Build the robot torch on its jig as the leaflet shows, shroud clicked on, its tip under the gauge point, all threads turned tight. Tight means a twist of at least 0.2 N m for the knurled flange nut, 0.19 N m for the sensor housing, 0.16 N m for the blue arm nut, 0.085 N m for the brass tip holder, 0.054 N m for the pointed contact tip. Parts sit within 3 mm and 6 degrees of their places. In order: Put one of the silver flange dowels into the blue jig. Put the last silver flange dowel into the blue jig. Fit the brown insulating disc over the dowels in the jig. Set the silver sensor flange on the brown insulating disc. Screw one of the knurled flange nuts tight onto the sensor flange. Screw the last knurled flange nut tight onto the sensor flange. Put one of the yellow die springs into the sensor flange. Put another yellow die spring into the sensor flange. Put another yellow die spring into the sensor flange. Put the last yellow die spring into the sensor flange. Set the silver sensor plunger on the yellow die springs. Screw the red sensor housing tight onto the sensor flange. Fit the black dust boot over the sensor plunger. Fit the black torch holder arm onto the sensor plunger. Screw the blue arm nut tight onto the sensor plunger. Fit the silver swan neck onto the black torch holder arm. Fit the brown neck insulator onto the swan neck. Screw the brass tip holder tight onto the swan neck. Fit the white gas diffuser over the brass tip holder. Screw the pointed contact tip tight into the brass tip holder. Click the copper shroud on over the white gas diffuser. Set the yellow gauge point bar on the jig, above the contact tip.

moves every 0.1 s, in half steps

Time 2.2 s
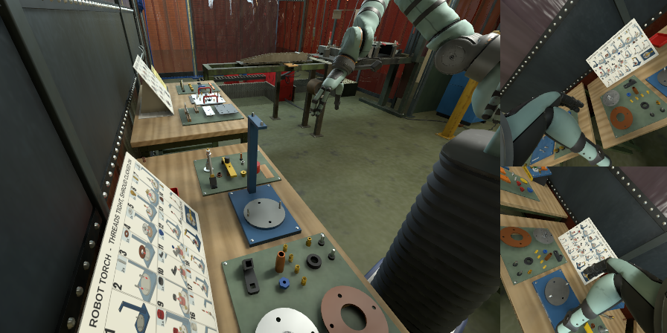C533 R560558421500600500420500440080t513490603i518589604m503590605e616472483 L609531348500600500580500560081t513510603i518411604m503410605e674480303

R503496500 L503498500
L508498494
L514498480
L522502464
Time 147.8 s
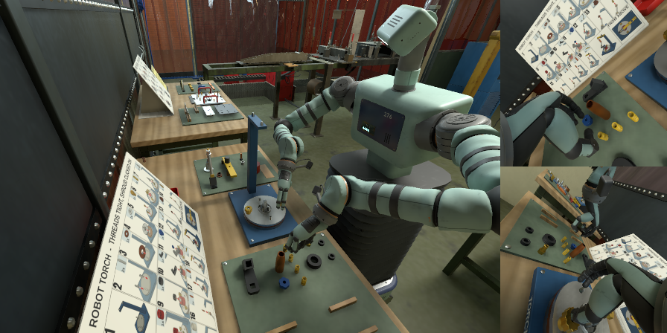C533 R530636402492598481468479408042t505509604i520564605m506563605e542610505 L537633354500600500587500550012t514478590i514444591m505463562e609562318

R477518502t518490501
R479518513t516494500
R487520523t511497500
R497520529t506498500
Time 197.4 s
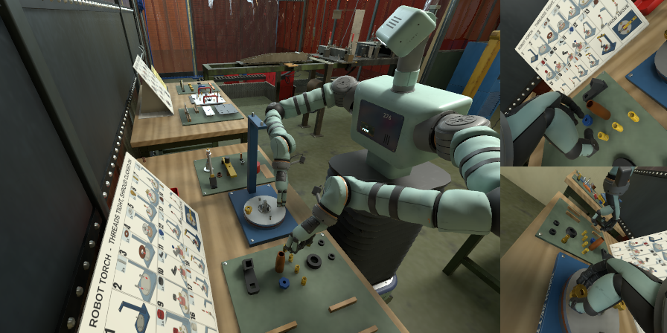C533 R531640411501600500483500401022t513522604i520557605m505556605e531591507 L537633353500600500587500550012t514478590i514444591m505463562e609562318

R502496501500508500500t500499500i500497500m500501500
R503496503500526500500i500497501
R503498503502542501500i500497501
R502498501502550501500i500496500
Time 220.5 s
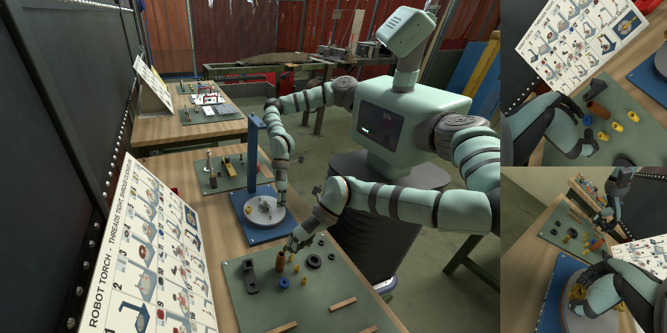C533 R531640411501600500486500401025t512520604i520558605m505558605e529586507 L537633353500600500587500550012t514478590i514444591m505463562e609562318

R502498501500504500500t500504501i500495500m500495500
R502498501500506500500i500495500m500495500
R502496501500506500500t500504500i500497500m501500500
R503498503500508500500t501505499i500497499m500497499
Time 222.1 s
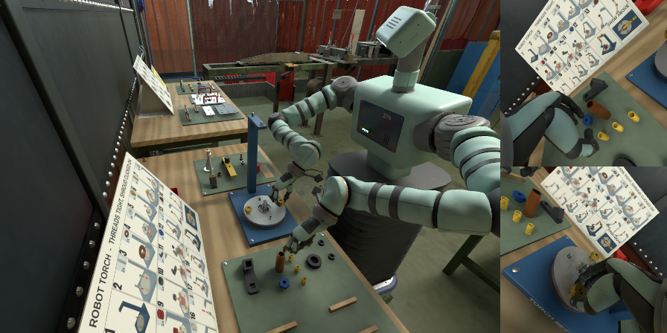C533 R531640411501600500404501473016t513525604i521553605m504554605e533597491 L537634353500600500587500550012t514478590i514444591m505463562e609562318

R502496501502530501500
hold
hold
hold
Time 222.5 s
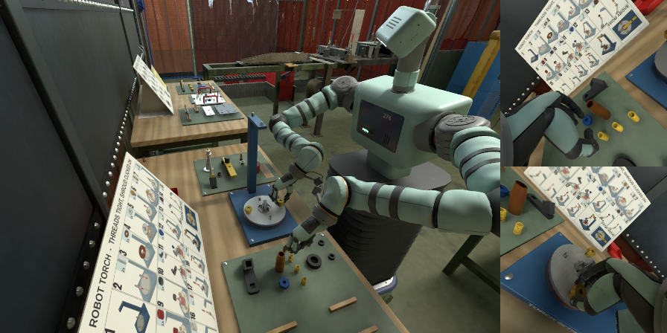C533 R531640411500600501402500482016t512525604i521553605m504554605e534598487 L537633353500600500587500550012t514478590i514444591m505463562e609562318

R502496504498496499500t502515495i498493497m501493497
R502496504498494499500t500501500i500500501m500499500
R502496504500492500500t500499500i500501500m500501500
R502496501500484500500t500499500i500501500m499501500
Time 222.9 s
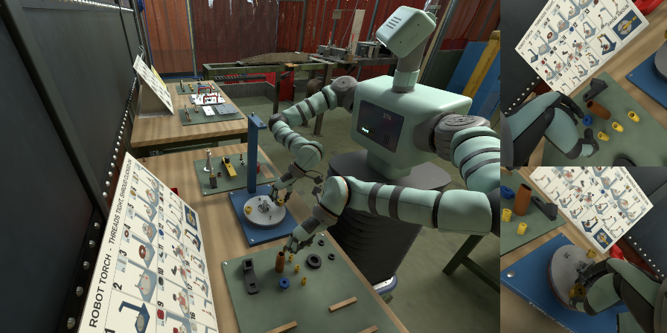C533 R531640411501600500403501476020t513523604i521555606m504556605e534598489 L537633353500600500587500550012t514478590i514444591m505463562e609562318

R502498501500450500500t499498499i500501499m500502499
R503498503500414500500t499498500i500502500m500502500
R502496504498400499500t500494500i500505500m501506500
R501496506498396499500i499505500m501504500
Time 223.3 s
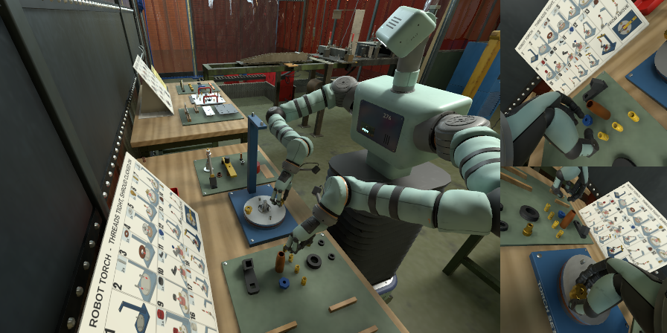C533 R531640411501600502436502423027t512519604i521558605m504560605e531594500 L537633353500600500587500550012t514478590i514444591m505463562e609562318

R500496503498396499500t500497500e486454545
R500496500497404497500t500499500
R497494500496442499500
R499494502496480499500
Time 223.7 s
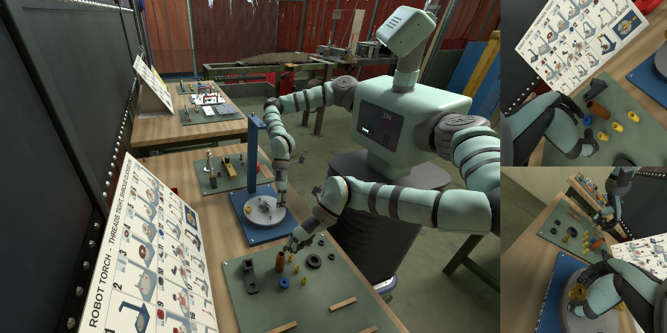C533 R531640411500600501486501401031t513517604i520561605m505561605e529586506 L537634353500600500587500550012t514478590i514444591m505463562e609562318

hold
hold
R502498501500502500500t500503500i500498500m501498500
R502498501500504500500t500505500i500496500m501496500
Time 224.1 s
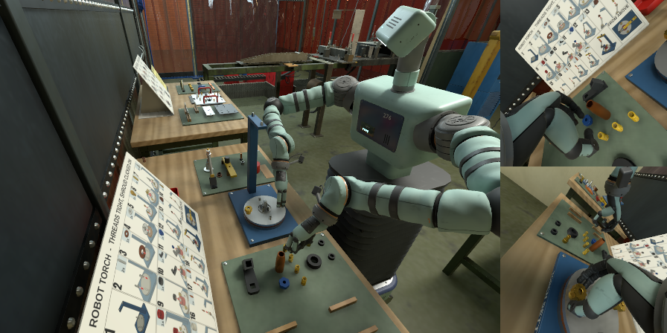C533 R531640411501600500487500401030t513518604i520560605m505561605e529586507 L537633353500600500587500550012t514478590i514444591m505463562e609562318

R502496501500504500500
R502496501500504500500t500504500i500496500m500496500
R502496501500504500500t500504500i500496500m500496500
R502498501500508500500t500499500i500496500m500496500
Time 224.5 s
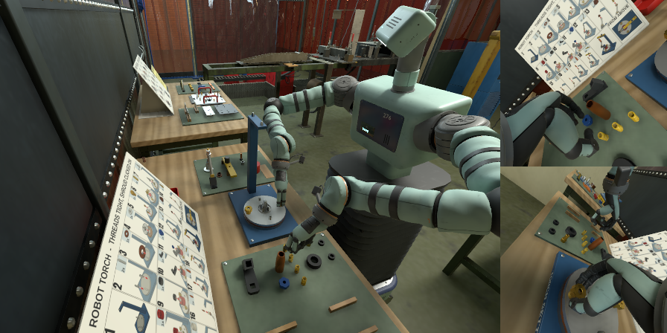C533 R531640411501600500483500401021t513522604i520556605m506556605e529586507 L537633353500600500587500550012t514478590i514444591m505463562e609562318

R503498500500526500500t500499500i499500500m499500500
R503498503500544500500t501511497i499496499m499496498
R503498503500550500500t503524492i498491497m499491496
R502496501500552500500t503530488i498486495m500486494
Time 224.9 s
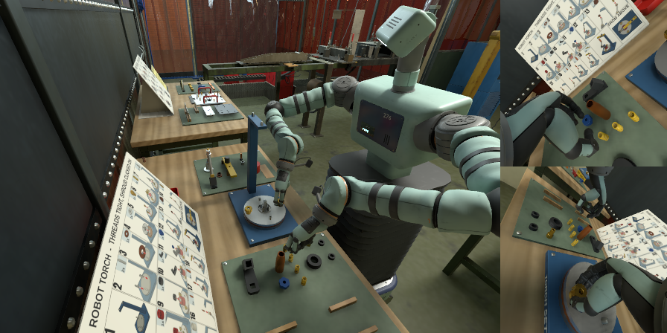C533 R531640411501600500457501410018t513524604i520554605m505555605e530589505 L537633353500600500587500550012t514478590i514444591m505463562e609562318

R502496501502552501500t502520493i498490497m500489496
R500496500502552501500t502518494
R499496502500552500500
R500496503500552500500i499490497
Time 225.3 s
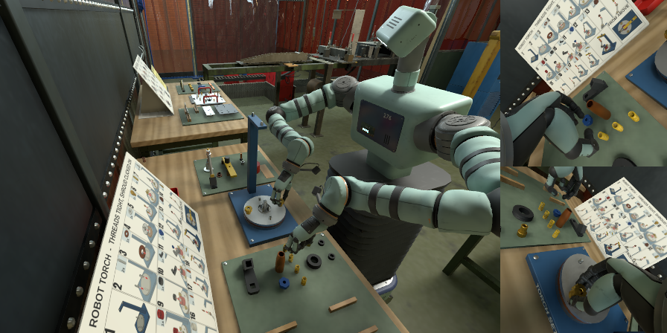C533 R531640411501600500422501438017t514525604i520554605m505555605e531593500 L537633353500600500587500550012t514478590i514444591m505463562e609562318

R502496501502552501500
R502496501502552501500
R502496504500552500500t501521493
R502496504500548503500t500519493i498491497e507506459
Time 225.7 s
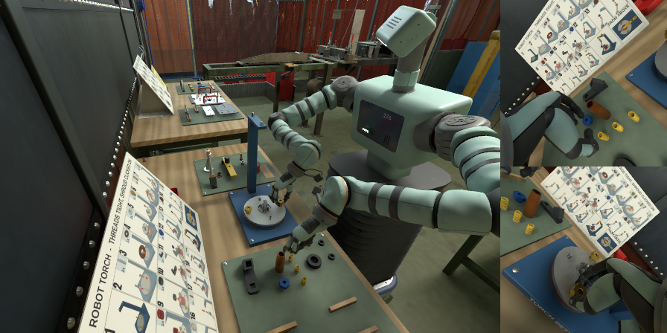C533 R531640411501600500404501473017t514525604i521554605m506555605e533597491 L537634353500600500587500550012t514478590i514444591m505463562e609562318

R502496501500530503500
hold
hold
R502496504500496500500t501515495i499493498m499492497
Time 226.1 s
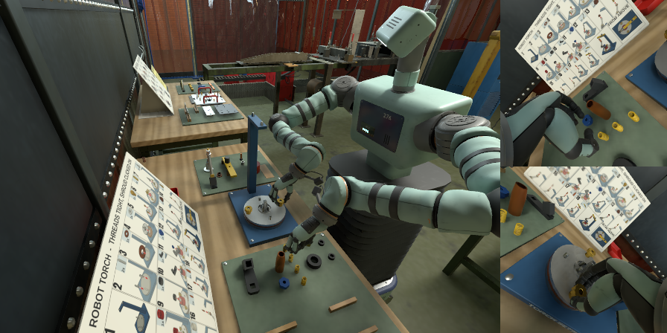C533 R531640410500600500402500482017t512525604i520553605m505555605e534597487 L537633353500600500587500550012t514478590i514444591m505463562e609562318

R502496504500494500500t500505499i500498499m500497499
R502496504500492500500t500499500i500501500m500501500
R502496504500482500500t500499500i500501500
R502498504500450500500t500498500i500502500m500502500
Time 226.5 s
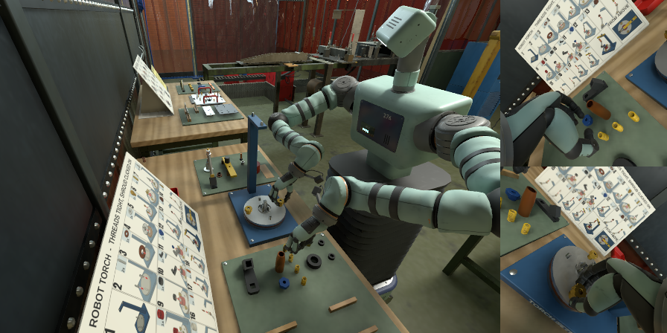C533 R531640411500600500405501468021t513523604i521556605m505557605e533596489 L537634353500600500587500550012t514478590i514444591m505463562e609562318

R500498503500416497500t499498500i500502500m500502500
R500496503498398499500t499495500i500504500m500505500
R502496504497394500500i499505500m500504500
R502496504498396499500i499503500m500502500
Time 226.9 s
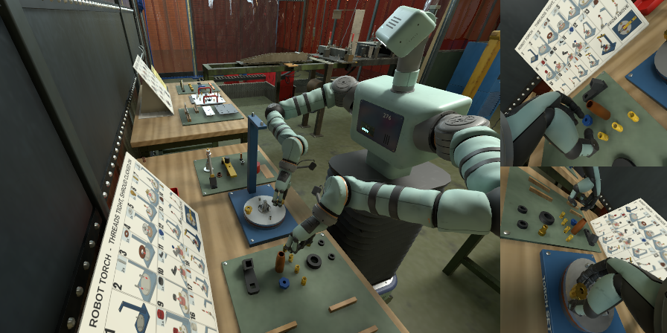C533 R531640411500600502444502417028t512519604i520559605m505561605e531591503 L537633353500600500587500550012t514478590i514444591m505463562e609562318

R500496500497404497500
R498494499496440499500
Rt501500500e496484502
hold
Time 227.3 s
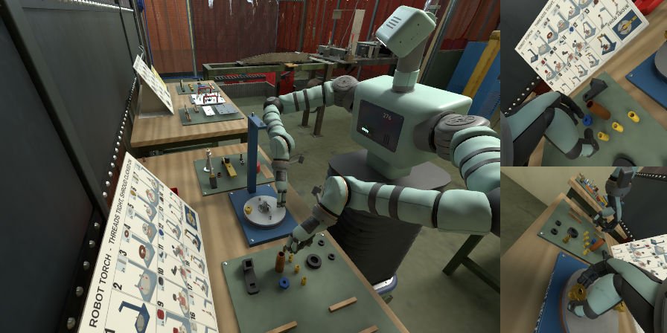C533 R531640411500600501487501401030t512518604i520561605m505561605e529585506 L537633353500600500587500550012t514478590i514444591m505463562e609562318

hold
Rt500503500i500498500m500497500
R502498501498504499500t500505500i500495500m500495500
Rm500495500
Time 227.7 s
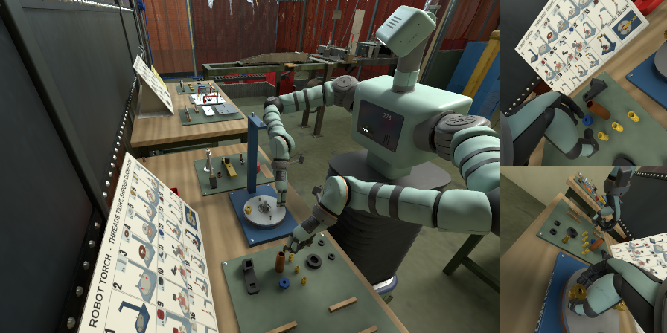C533 R531640411501600500486500401026t513520604i520559605m505559605e529585507 L537633353500600500587500550012t514478590i514444591m505463562e609562318

R502496501500504500500t500504500i500495500m500495500
R502496501500506500500t500504500i500495500m500495500
R503498503500508500500t500499500i501500500m500499500
R503498503502524501500t501510498i500496499m500496498
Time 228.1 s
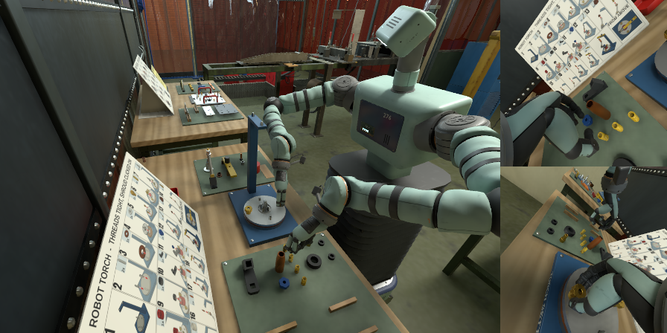C533 R531640411501600500478500402021t513522605i520556606m505556606e529585507 L537633353500600500587500550012t514478590i514444591m505463562e609562318

R503498503502542501500t502520494i499491497m500491496
R502496501500550500500t504528488i498486495m499486493
R502496501500552500500t504528488m499486493
R502496501500552500500t505528488i497484495m499484493
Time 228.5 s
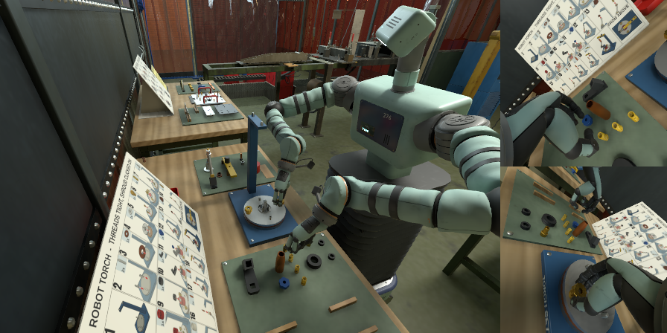C533 R531640411501600500444501417016t512525604i521555605m505554605e530589504 L537633353500600500587500550012t514478590i514444591m505463562e609562318

R503496500499552502500
R503496500500554503500
R502496501502552501500m500486494
R502496501502552501500
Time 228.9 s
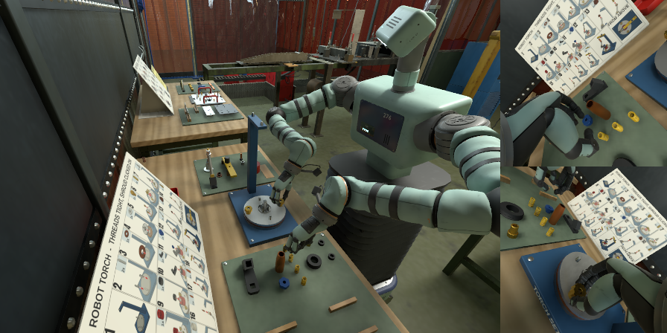C533 R531640411501600500416501446016t512525604i520554606m505554605e531593498 L537633353500600500587500550012t514478590i514444591m505463562e609562318

R502496501500552500500
R502496501500552500500e507508457
R502496501502548501500
R502496501502530501500
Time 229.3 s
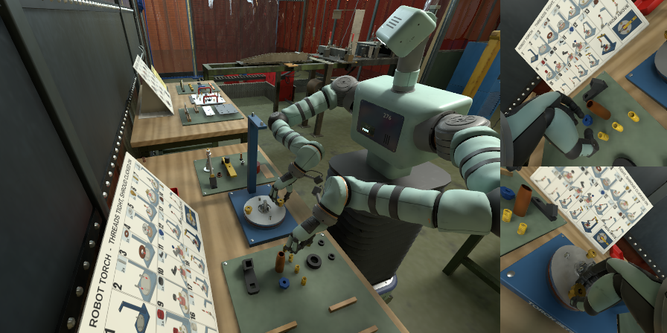C533 R531640411500600500402500479017t512525604i520554605m506554605e533596489 L537634353500600500587500550012t514478590i514444591m505463562e609562318

hold
Rt506529487i498485494
hold
Rt504523491i498488496m499489495
R502496501500498500500t501508498i498496499m500496499
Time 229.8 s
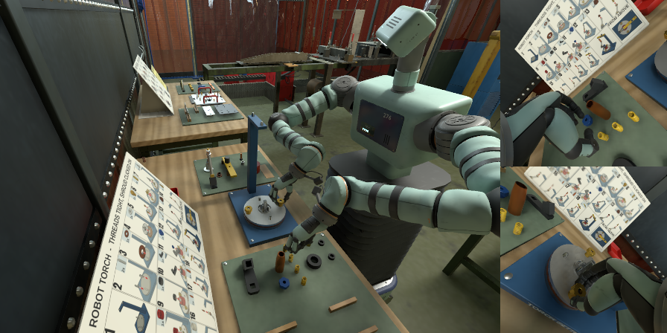C533 R531640411500600500402500481016t512525604i521554605m506554605e533596488 L537633353500600500587500550012t514478590i514444591m505463562e609562318

R502496501500494500500t500499500i499501500m500501500
R503496503501492498500t500499500i499502500m500501500
R503496503500484500500t500499500i500502500m500502500
R502498501498450499500t500498500i500502500m500502500
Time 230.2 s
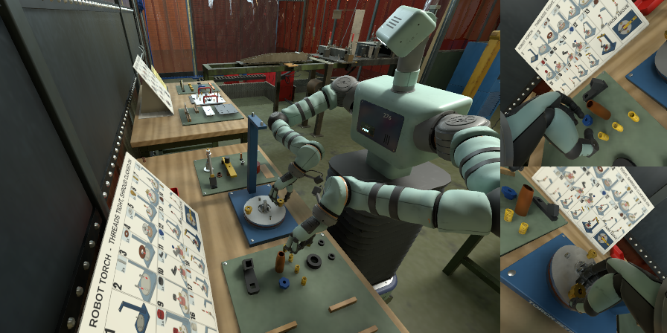C533 R531640411500600500404500474021t512522604i520557606m506556606e533596489 L537634353500600500587500550012t514478590i514444591m505463562e609562318

R502498501498416499500t500495500i500505500m500505500
R502496504498400499500t500495500m500506499
R502496504498396499500m500504499
R500496503498396499500t501499500m500501500e486454545
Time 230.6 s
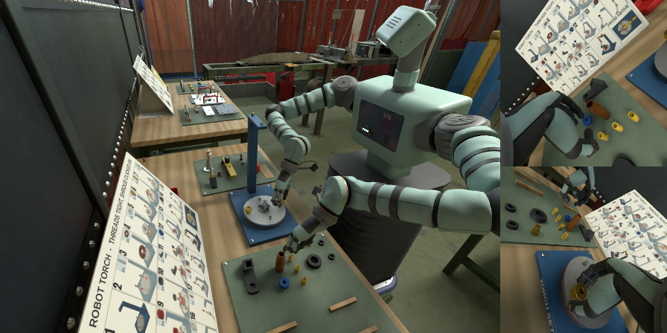C533 R531640411501600502444502417031t512518604i520561606m506562605e530590503 L537633353500600500587500550012t514478590i514444591m505463562e609562318

R499496502497402500500
R497494500496440499500
hold
R502496501498498499500
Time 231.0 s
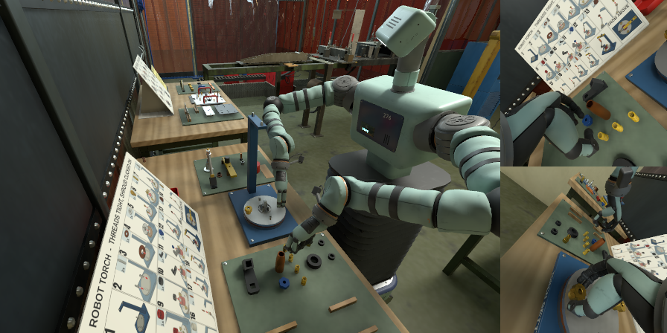C533 R531640411501600500487501401031t513518604i520561606m506561606e529584506 L537634353500600500587500550012t514478590i514444591m505463562e609562318

hold
Rt500503500i500496500m500497500
R502498501500502500500t500505500i500494500m500494500
R502498501500504500500t500505500i500494500
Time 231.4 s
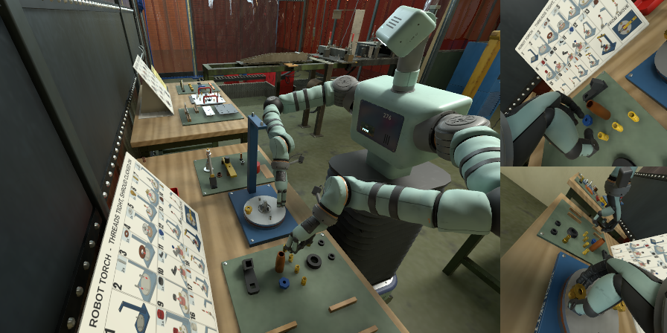C533 R531640411501600500486500401024t513521604i520557606m506557606e529584506 L537633353500600500587500550012t514478590i514444591m505463562e609562318

R502496501500504500500t500505500i500493500m500494500
R502496501500504500500t500504500i500493500m500494500
R503496503500504500500t500504499i499496499m500497499
R503498503500508500500t501516495i498492497m499492496
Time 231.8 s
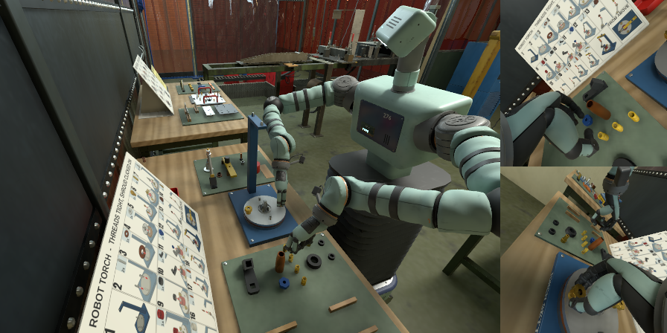C533 R531640411501600500484500401019t513522605i521554606m506555607e529584506 L537634353500600500587500550012t514478590i514444591m505463562e609562318

R503498503500526500500t503526489i498487494m499487493
R503498503500542500500t504529487i498486494m499485492
R500496503500550500500t504529487i497485494m499483492
R500496503500552500500
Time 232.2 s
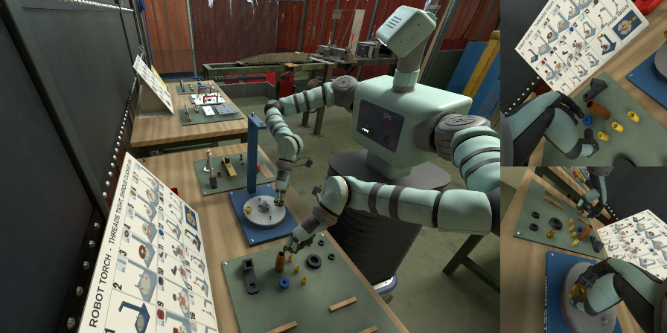C533 R531640411501600500453501412016t512525604i520553605m506555605e530588505 L537633353500600500587500550012t514478590i514444591m505463562e609562318

R502496501502554501500
R500496503502554501500
R500496503500552500500
R500496503500552500500
